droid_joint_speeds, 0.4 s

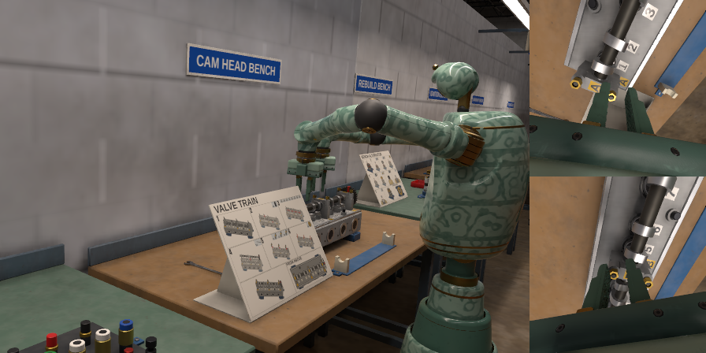R joints 93 -2 -87 60 -130 111 103, 526 41 213, 0 0 -100, -97 -22 0, 22. L joints 116 39 -122 89 -98 86 -75, 527 248 216, 1 0 -100, -100 6 -1, 22. Torso joints 368. Base. Camera 119 1770 534, 33 -93 -16, -94 -35 6

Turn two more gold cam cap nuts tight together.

[0.16, 0.32, -0.21, 0.46, 0.31, -0.17, -1.87, 0.80, -0.02, -0.13, 0.13, 0.12, -0.06, 0.06, 2.29, 0.80, -0.002, 0.000, 0.000, 0.000]
